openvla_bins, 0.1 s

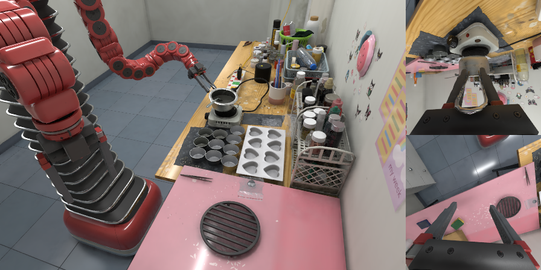R -223 97 503, 4 78 62, 74 -45 51, 80. L 37 -223 1213, 56 79 -25, 78 -41 46, 31. Camera 706, -5 -78 -62

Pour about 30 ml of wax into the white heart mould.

128 128 128 128 128 128 255 128 128 128 128 128 128 0
